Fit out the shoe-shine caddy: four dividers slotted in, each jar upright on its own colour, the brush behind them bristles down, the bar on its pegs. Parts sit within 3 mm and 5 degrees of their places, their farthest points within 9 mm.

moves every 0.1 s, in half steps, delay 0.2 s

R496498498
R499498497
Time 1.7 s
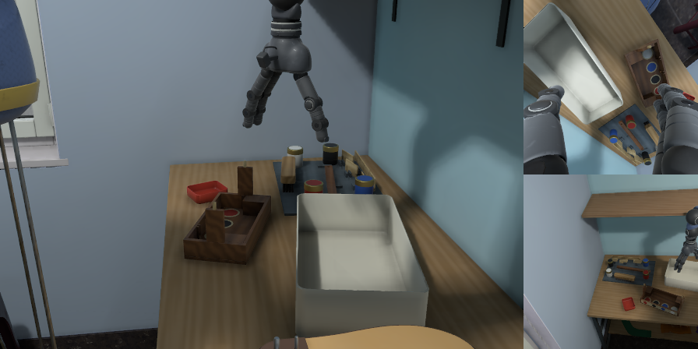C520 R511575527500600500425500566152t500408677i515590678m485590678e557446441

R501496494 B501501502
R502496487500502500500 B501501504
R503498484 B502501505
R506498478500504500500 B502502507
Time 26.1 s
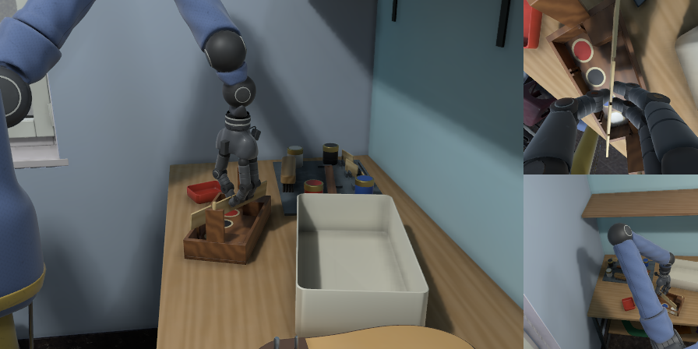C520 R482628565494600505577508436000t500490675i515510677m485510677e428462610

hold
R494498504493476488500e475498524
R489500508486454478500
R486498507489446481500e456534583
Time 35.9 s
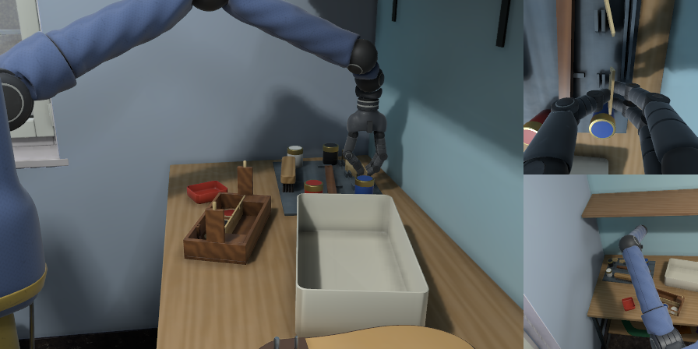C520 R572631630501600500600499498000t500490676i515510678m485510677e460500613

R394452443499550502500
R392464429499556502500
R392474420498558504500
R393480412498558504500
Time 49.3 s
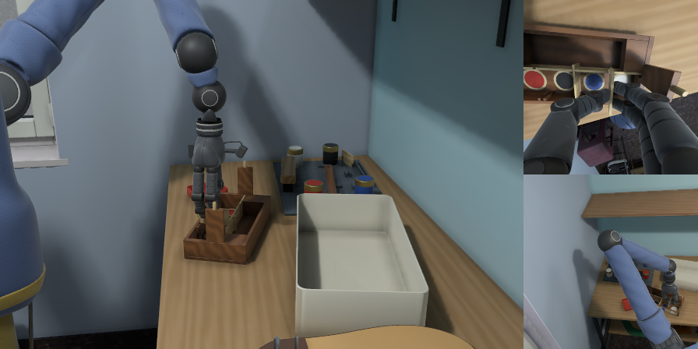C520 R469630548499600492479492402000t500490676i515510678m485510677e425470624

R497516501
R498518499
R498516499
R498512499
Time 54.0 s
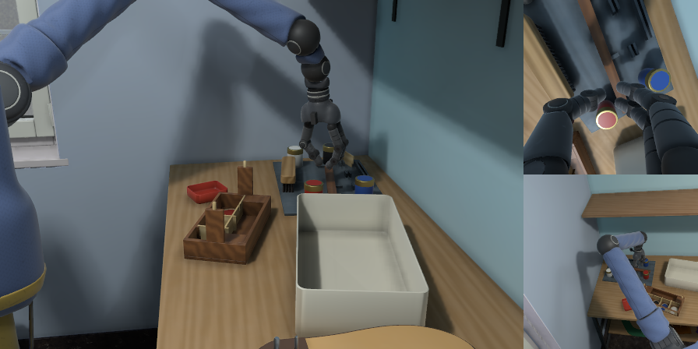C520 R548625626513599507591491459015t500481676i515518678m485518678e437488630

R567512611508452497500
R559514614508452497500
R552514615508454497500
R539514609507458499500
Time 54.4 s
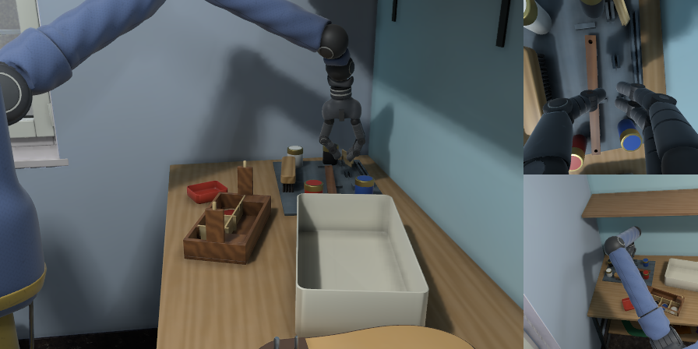C520 R563628651509598515599492494015t500481676i515518678m485518678e450501627

R528514604507462499500
R518514597507466499500
R509514588506472501500
R503514568506480501500e549600477
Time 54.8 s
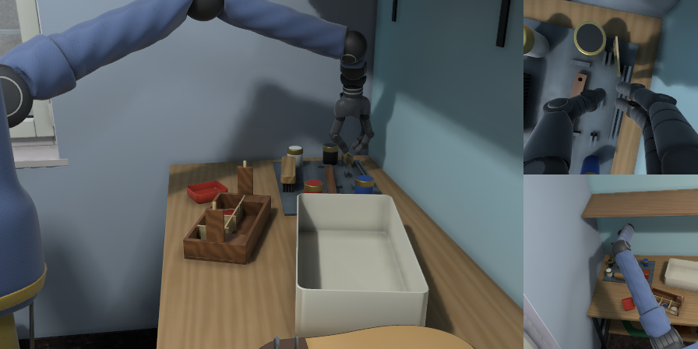C520 R571631675504598520597491523015t500481676i515518678m485518678e462518622

R497516539504488500500
R494512513
hold
hold
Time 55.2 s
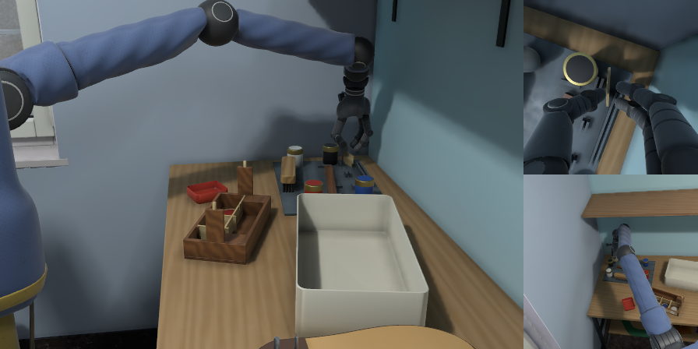C520 R572634686501598522594492533015t500481676i515518678m485518678e468530620

hold
hold
R493510497
R493520497
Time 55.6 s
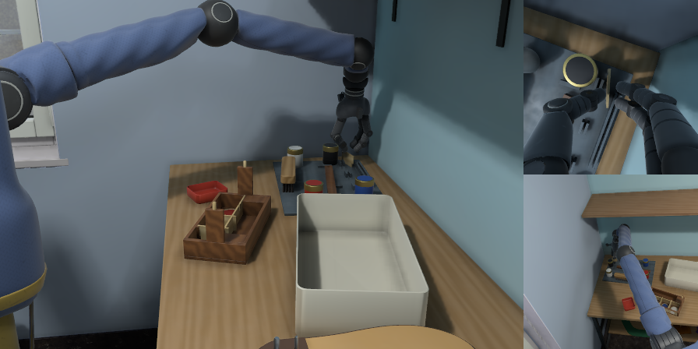C520 R572634686501597522594491533015t500481676i515518678m485518678e468530620

R493526497501500498500
R495522497
R494516495
R495508496
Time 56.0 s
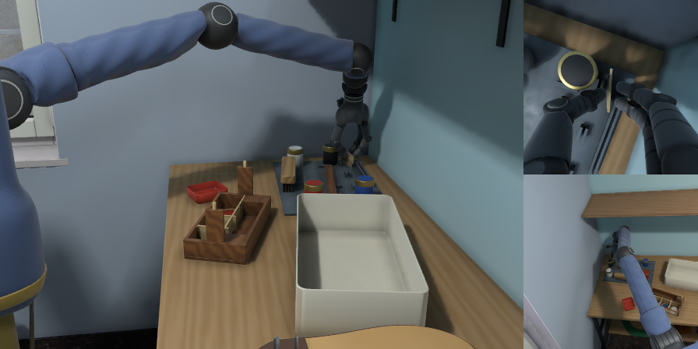C520 R571640686502597522594491533015t500481676i515518678m485518678e467532622

R495502496
hold
Rt500499501
hold
Rt500502501i500496500m500496500
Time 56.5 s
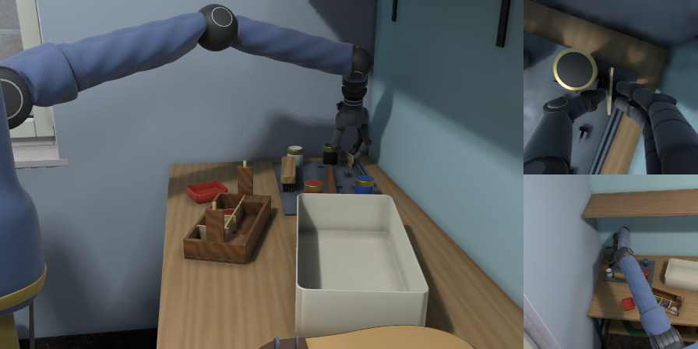C520 R571641686502597523594491533015t500481676i515518678m485518678e467533622

R495500497t500504500
R495502497t500505500i500495500m500496500
Rt500505500i500495500m500495500
Rt500504500i500495500
Rt500504500i500495500m500496500
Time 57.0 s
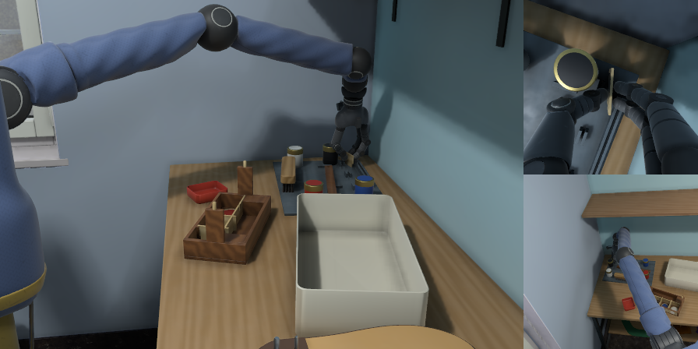C520 R571642686502597523594491533004t500486676i515513678m485513678e467533622

Rt500501500i500499500m500501500
Rt500511495i500492496m500493497
Rt500522488i500483491m500484492
Rt500529483i500477488m500477489
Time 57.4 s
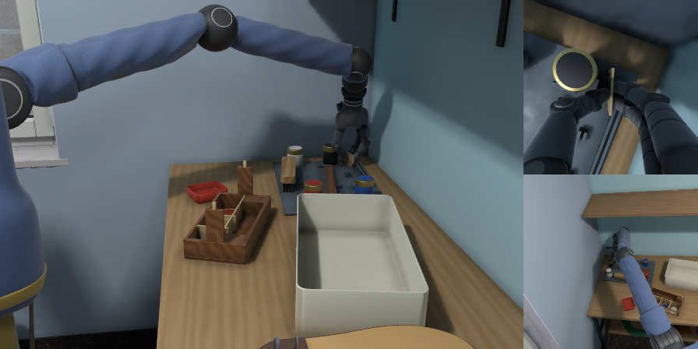C520 R571642686502597523594491533000t500488676i515511678m485511678e467533622

R495494496t500525485i500480490m500480490
R495486496t500520490i500484493m500484493
R494476493t500519491i500485494m500485494
R494466484500504500500i500485493
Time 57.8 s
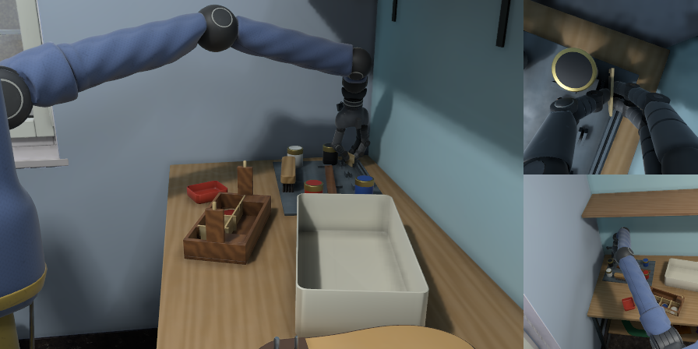C520 R571641686502597523594491533000t500490675i515510677m485510677e467533622

R498460468500510500500m500485493
R498456435500520500500e486448496
R493456406500530500500e476428500
R485452387500538500500t500520489i500484492m500484492
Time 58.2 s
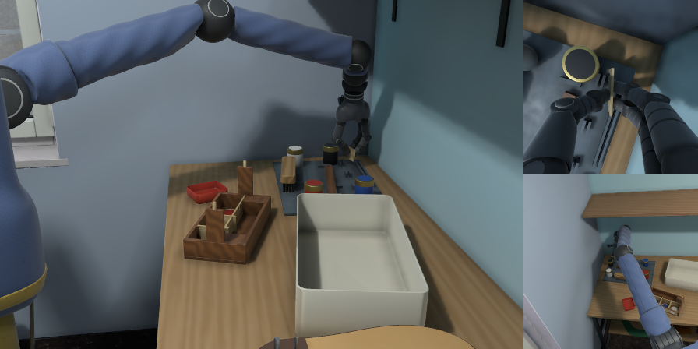C520 R572634679504597522596491525000t500489676i515510677m485510677e464522622

R480456378499542502500t500523487i500481491m500481491
R474460377497546501500t500526485i500479490m500479490
R467464378497548501500t500527484i500478489m500478489
R457466380497550501500
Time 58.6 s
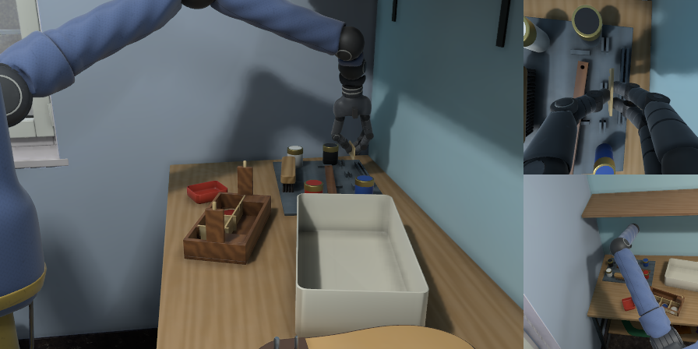C520 R568625653510597521599491494000t500490675i515510677m485510677e453502624

R450466381497552501500
R441468386497554501500
R432470391497554501500
R423474397496556503500
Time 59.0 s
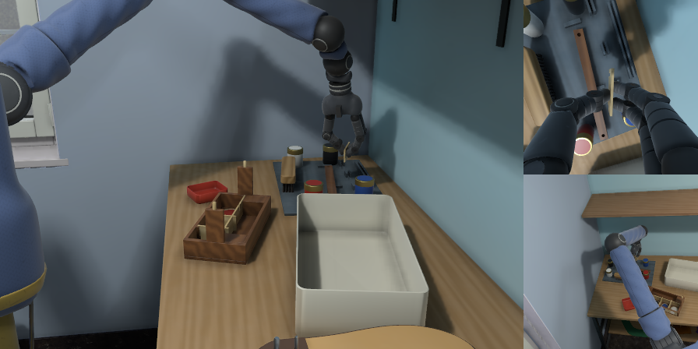C520 R557618627518597516590491456000t500490675i515510677m485510677e441486625

R416476403496556503500e443460513
R408478410497556501500e440464516
R402482416497556501500e438464515
R395486424499556502500e437468517
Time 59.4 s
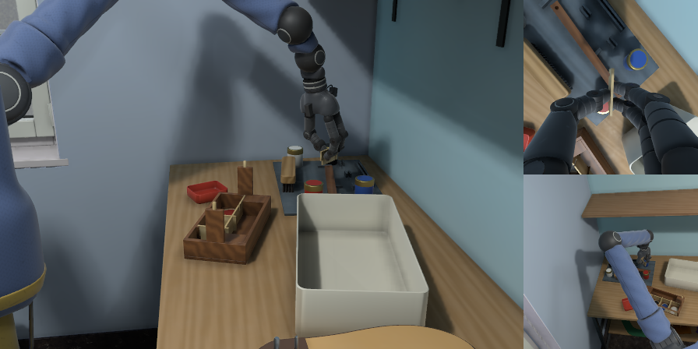C520 R539613606522597508564491424000t500490675i515510677m485510677e426474626

R388490432498556504500
R384496441496554503500
R383502449497552501500
R378510458497550501500
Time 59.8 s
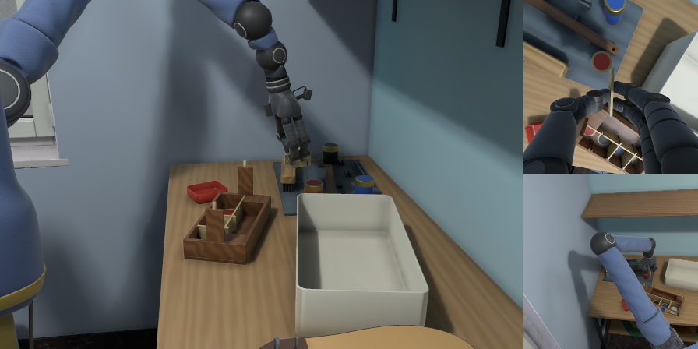C520 R514612591523597499528492404000t500490675i515510677m485510677e410465629

R377518466498548504500e439496526
R381532475498544504500e450506532
R391548482499538502500e465520537
R421558489499528502500e489542548
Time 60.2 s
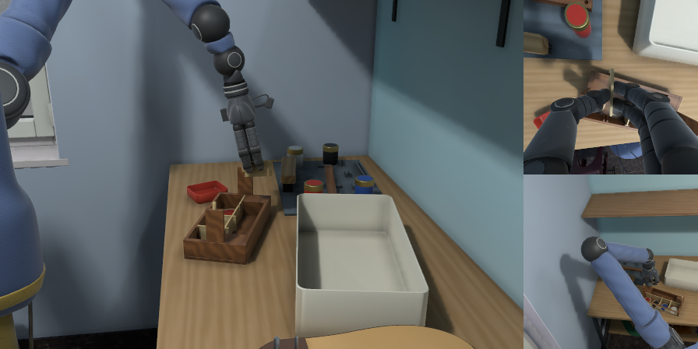C520 R488616583521597490493492401000t500490675i515510677m485510677e395462634

R452562495499516502500e513548542
R478548499e525534523
R493528497t500522488i500482491m500481491
R498510495t500518491i500485493m500485493
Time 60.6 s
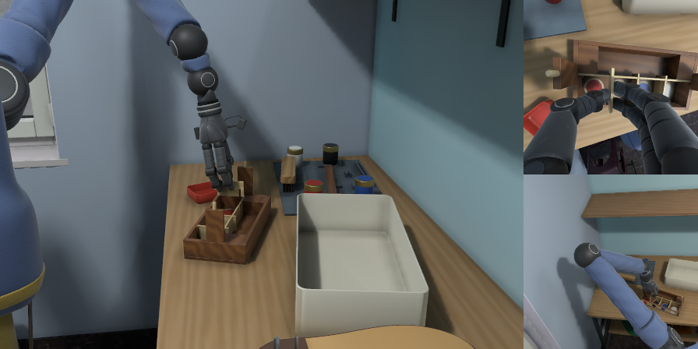C520 R475629583520597487479491403000t500490675i515510677m485510677e395469641

R499500497
hold
hold
hold
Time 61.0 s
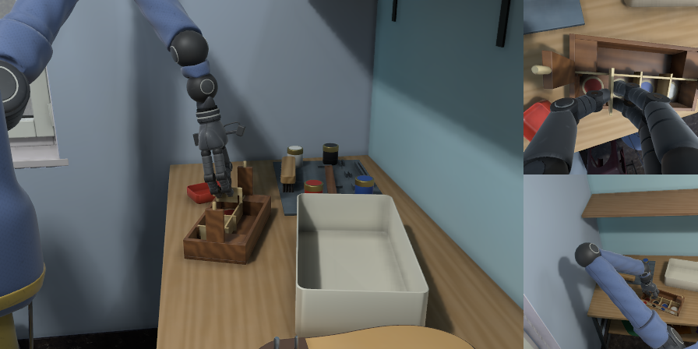C520 R475630582519597487479491403000t500489676i515510677m485510677e396470641

hold
hold
R500498496
hold
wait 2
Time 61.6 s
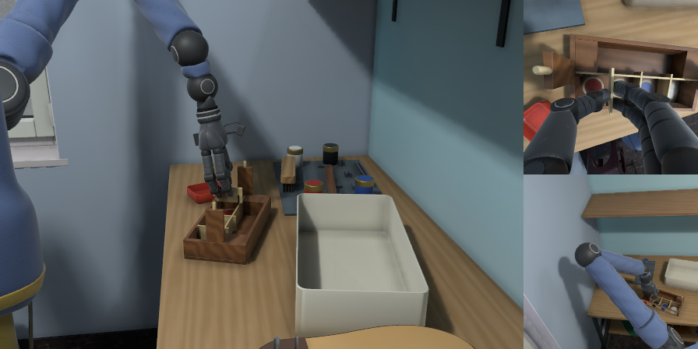C520 R475630582519597487479491403000t500489676i515510677m485510677e396470641

R500502500497504501500
R501506503497508501500
R501512503
R500516500
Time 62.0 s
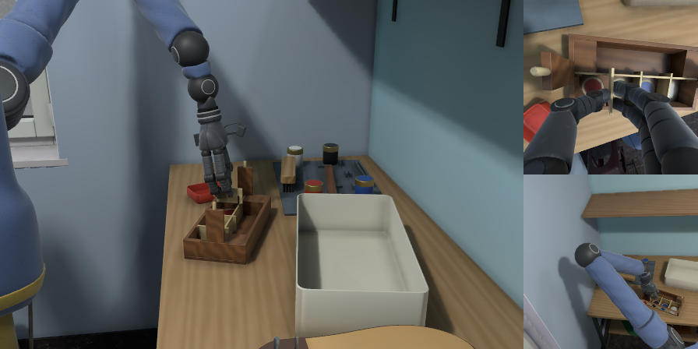C520 R475631583518597485477490403000t500489676i515510677m485510677e396471642

R499516497
R499512497
R499510497
R500510496
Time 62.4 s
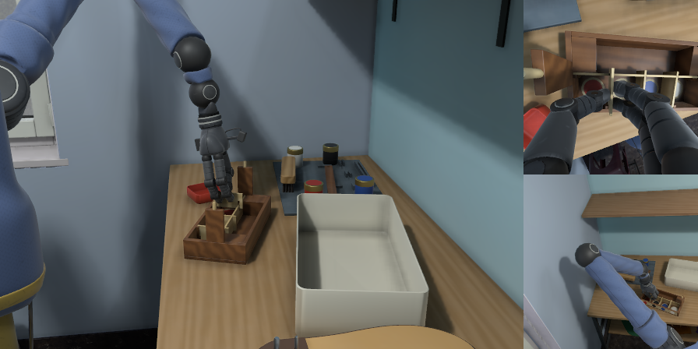C520 R475635583518597485476490403000t500489676i515510677m485510677e398473643

R502508496
R501508498
R499508497
R499506497
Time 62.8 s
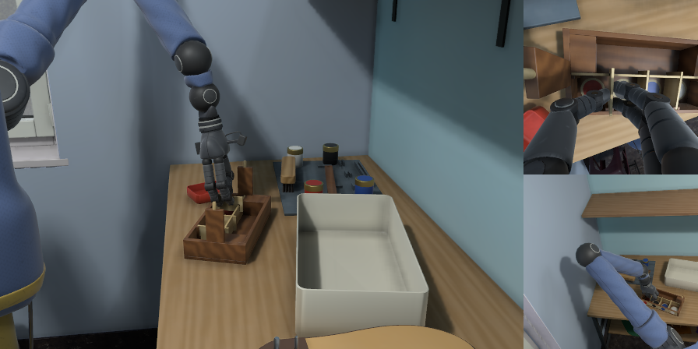C520 R476637583518597485476490403000t500489675i515510677m485510677e400474643

R499504497
hold
hold
hold
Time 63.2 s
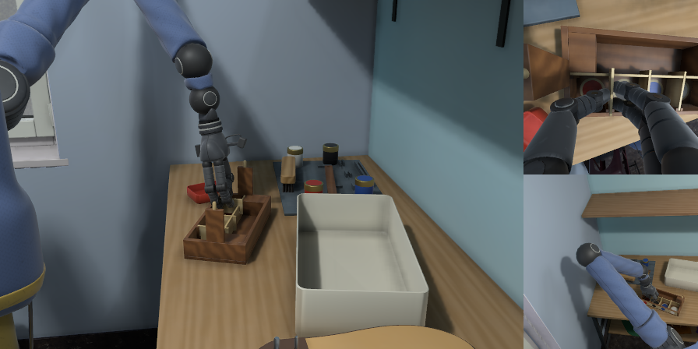C520 R475638583518597485476490403000t500489676i515510677m485510677e401475643

R500504496
R500510496e513518510
R499514497t500520490i500484493m500483492
R499516497t500523488i500482492m500481491
R500512496t500522488
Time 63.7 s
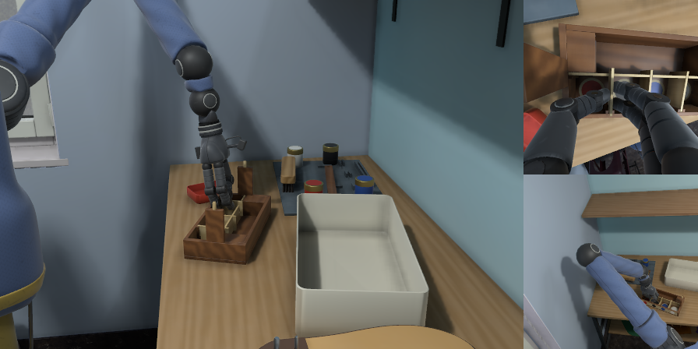C520 R475640583518597485476490403000t500489676i515510677m485510677e402477644

R500508496t500518491i500485494m500484493
R499504497t500520490i500484493m500483492
Rt500523488i500482492m500481491
Rt500525486i500479490m500478489
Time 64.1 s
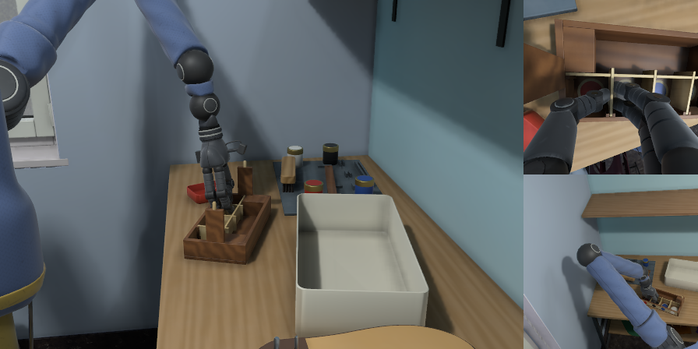C520 R476642583518597485476490403000t500490675i515510677m485510677e404478645

Rt500527484i500478489m500477488
Rt500520489i500484492m500483492
R499500497t500507497i500494498m500494498
Rt500499500i500501500m500501500
Rt500498500i500502500m500502500
R499496497t500497500i500503500m500503500
R499482497t500497500i500504500m500503500
R502464496t500497500i500503500m500503500
R508436493500498500500
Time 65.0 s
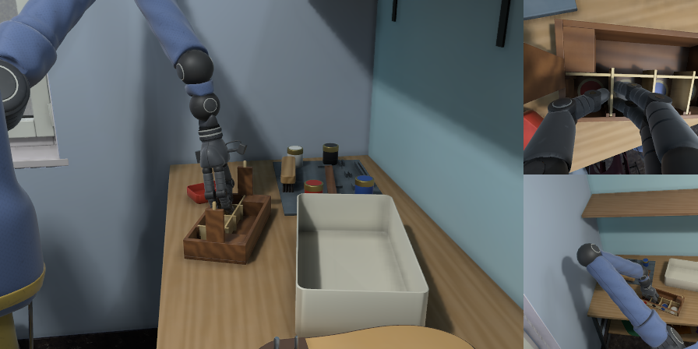C520 R476641583518597485476490403005t500486676i515513678m485513677e403477644

R520412490t500498500i500502500e465462481
R549402486503496504500t500498501m500502501e481494502
R580410485506496507500e517542530
R606434499506492510500e558544512
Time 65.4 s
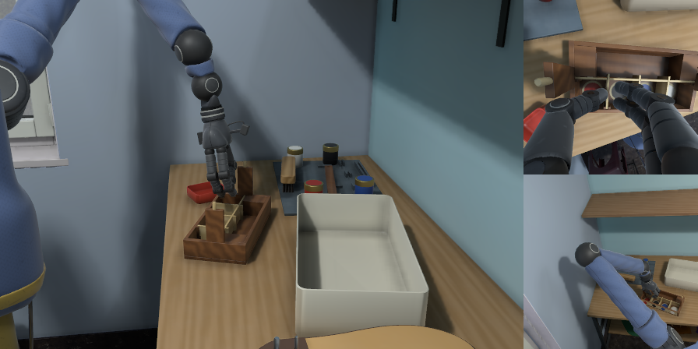C520 R481624581518597487478491403010t500483676i515516678m485516677e396471642

R615460514506490510500t500499500e583520479
R574480511506494507500e560506475
hold
hold
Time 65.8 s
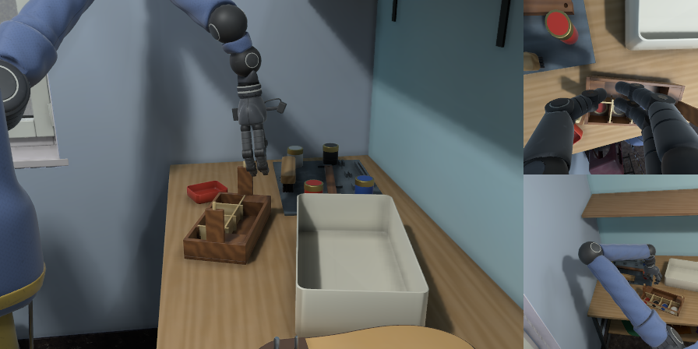C520 R501614583512599491483493402012t500482677i515516678m485517678e407475641

R496496498
R510500502t500496500i500505500m500505500
R552506525504496506500t500487500i500513500m500513500
R593512551506492510500t500480500i500521500m500521500
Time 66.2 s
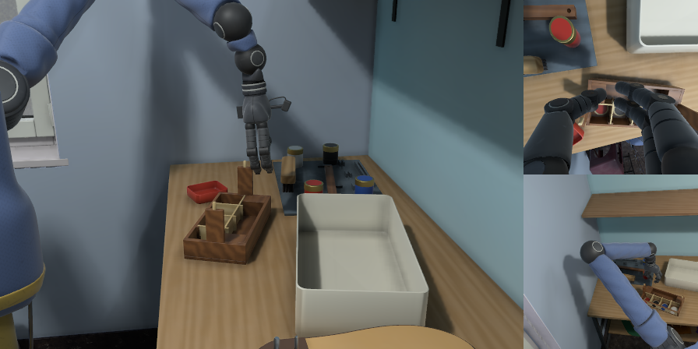C520 R501614583512599492483494402014t500480676i515517678m485518678e408475641

R608526562508490511500t500476500i500525500m500524500e598532467
R603534568508490511500
R589540564507492508500i500510500
R573542552506492505500m500504500
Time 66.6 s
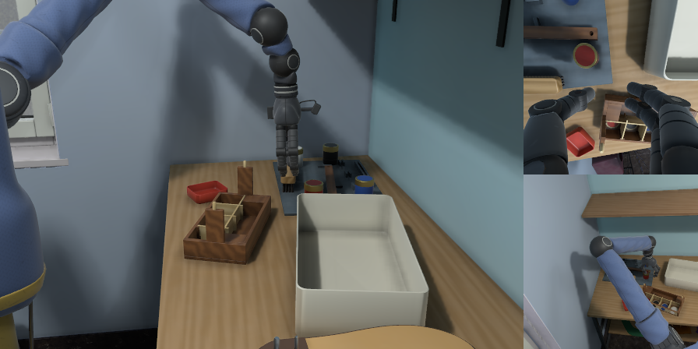C520 R523619596504600497490497401064t500456677i515543678m485542678e426480633

R545536530505494504500
R524528514
R509514504
hold
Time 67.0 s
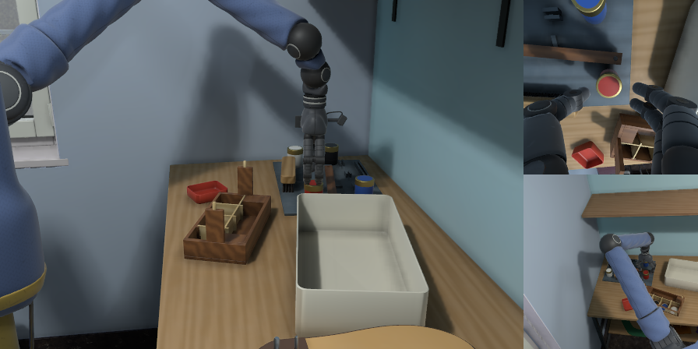C520 R535628604500600499495499400070t500453677i515546678m485546678e438487628

hold
hold
hold
R498498499
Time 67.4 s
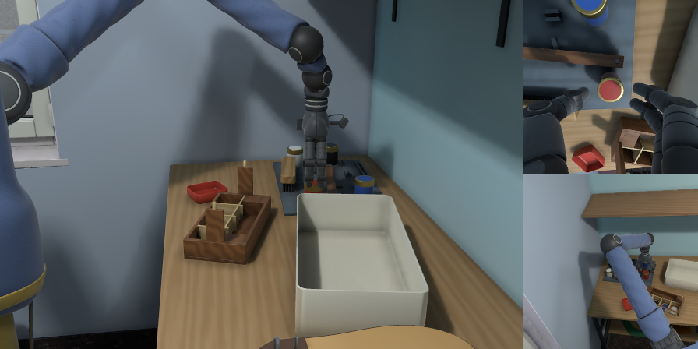C520 R535628604500600499494499400070t500453677i515546678m485546678e438487628

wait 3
R497508501t500505500i500495500m500495500
R496520503503500499500
R497524501t500505500i500495500m500495500
R498522499t500505500i500495500m500495500
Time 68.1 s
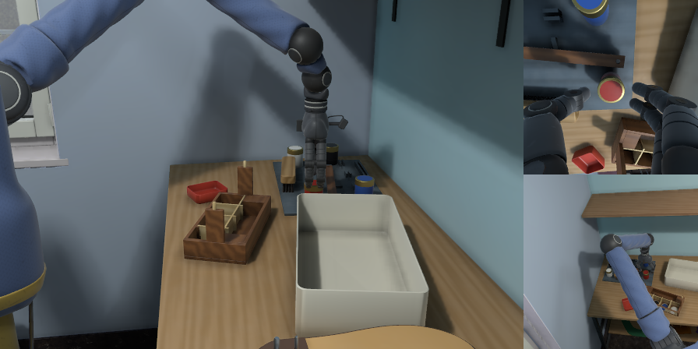C520 R534631605501600500494500400064t500456677i515543678m485543678e439488629

R498516499t500505500i500495500m500495500
R499510497t500505500i500495500m500495500
Rt500505500i500495500m500495500
R496500498t500505500i500495500m500494500
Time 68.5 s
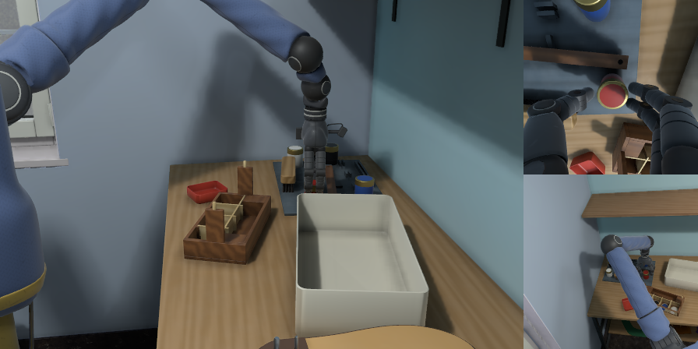C520 R535635605501600501494501400053t500462677i515537678m485537678e440490629

Rt500505500i500495500m500494500
Rt500501500i500501500m500494500
Rt500504499i500498499m500498499
Rt500508498i500495499m500495498
Rt500511497i500492499m500493498
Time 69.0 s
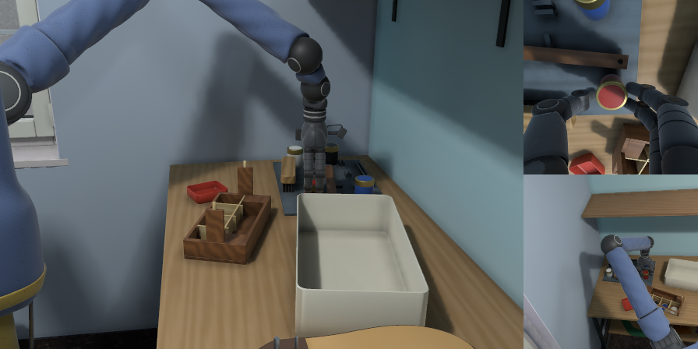C520 R534635605501600501494501400046t500465677i515534678m485533678e440491629

R499496497
R499488497m500492498
R499476497i500492498
R491464496e493494501
R478454490e482486505
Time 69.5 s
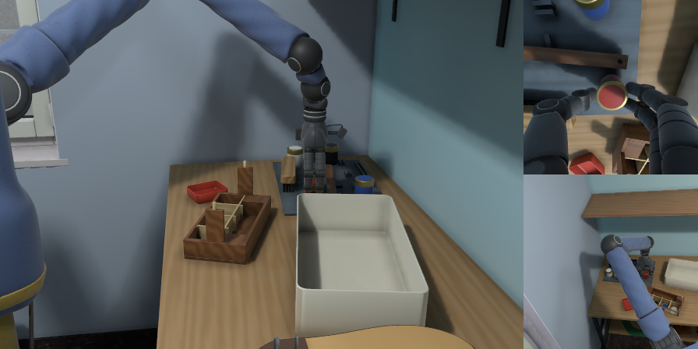C520 R534634605501600500494501400044t500466676i515533678m485533678e440489629

R457444475
R435434460
R419432451499498502500
R408434446
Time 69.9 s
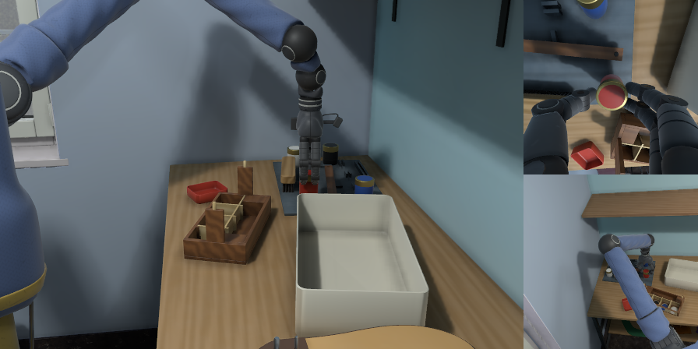C520 R527624602501600501494501400044t500466676i515533678m485532678e431481630

R400440446e435464516
R394450452e432470519
R390466466e430476522
R386484479
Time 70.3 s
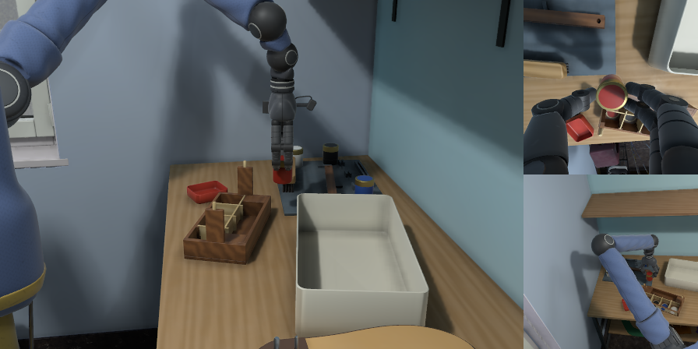C520 R507611591501600501495501400044t500466676i515533678m485532678e414472633

R395510497
R414536513499498502500e459518536
R443558517e486558558
R467566513e509568555
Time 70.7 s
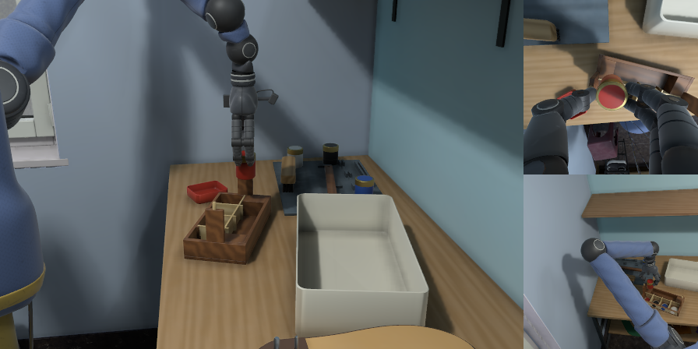C520 R484610589501600501496501400044t500466676i515533678m485532678e400470640

R486552507e521546530
R496530500
R498510495
R498500495
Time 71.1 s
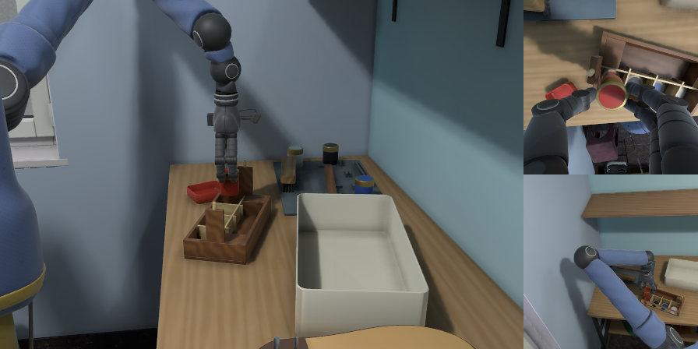C520 R478623592501600500496500400044t500466676i515533678m485532678e401479647

hold
hold
hold
hold
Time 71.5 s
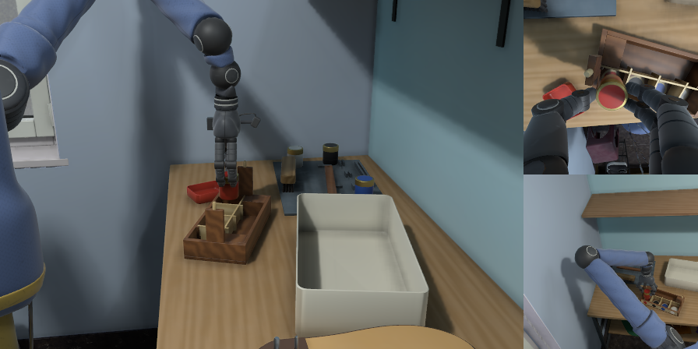C520 R477624592501600500496500400044t500466676i515533678m485532678e402480647

R500496496
hold
hold
hold
R499506497499500497500
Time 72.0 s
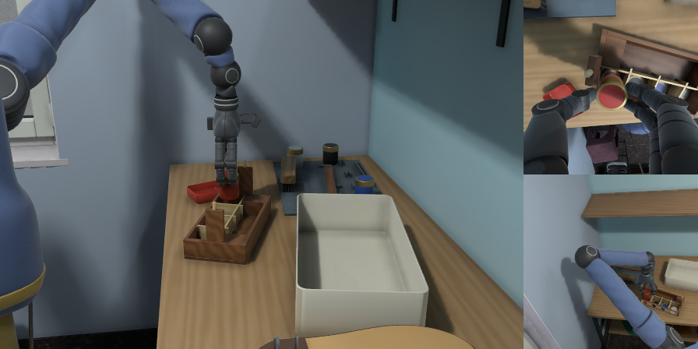C520 R477624591501600500496500400044t500466676i515533678m485532678e402479647

R499514497
R499528497501500498500
R499538497
R499536497
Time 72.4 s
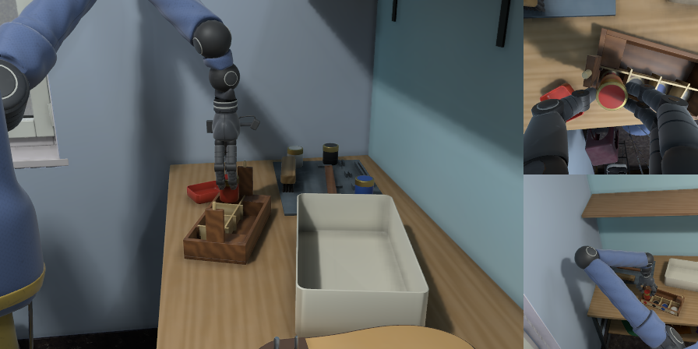C520 R477628591502600500496500400044t500466676i515533678m485532678e403481648

R499528497
R499518497e514520509
R499510497
hold
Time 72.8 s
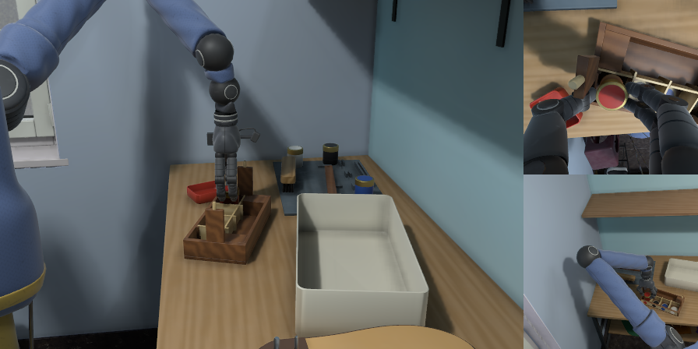C520 R477635591502600500496500400044t500466676i515533678m485532678e407485648

hold
R499500497t500508498i500494499m500494499
Rt500503500i500498500m500498500
Rt500499500i500501500m500501500
R499496497t500498500i500502500m500502500
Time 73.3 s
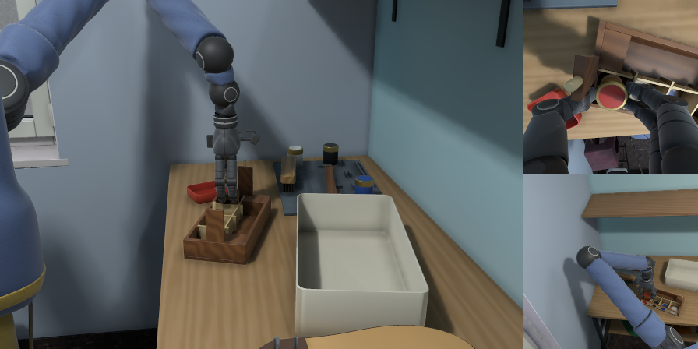C520 R477635591502600500496500400044t500466676i515533678m485532678e407485649

R501484498t500497500i500503500m500504500
R503466499t500496500i500504500m500505500
R511438501500498500500t500489500i500511500m500511500
R525418507500496500500m500510500e472472493
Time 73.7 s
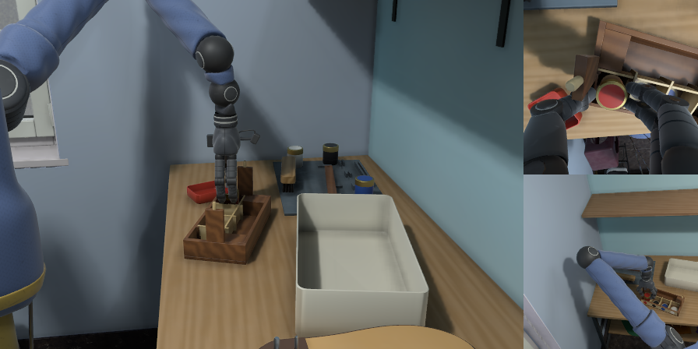C520 R478633592502600500496500400050t500463677i515536678m485535678e406484648

R553418527500490500500e486478491
R578430550500484500500e506486487
R595450567500478500500e525496485
R596468578502476501500e537506487
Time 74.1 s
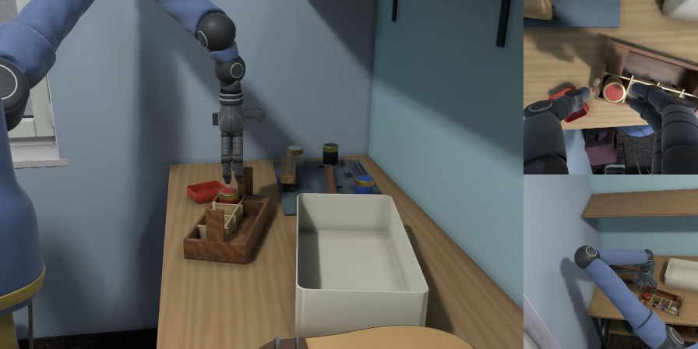C520 R486617596503600500502500400070t500453677i515546678m485545678e401478646

R591482587502476501500e545514490
R587490596500476500500e548520492
R583498601501476498500e551528495
R577506603503476499500e555534495
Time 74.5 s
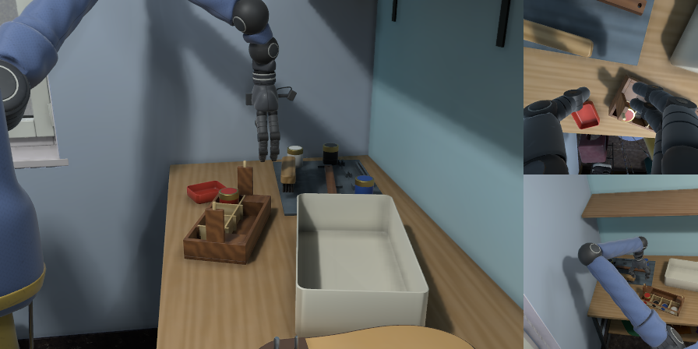C520 R506611614501600499519499402070t500453677i515546678m485546678e409479643

R575512604503476499500e561538493
R571516607503476499500e563542492
R569518608503476499500e565550493
R566520609503474499500e570556491
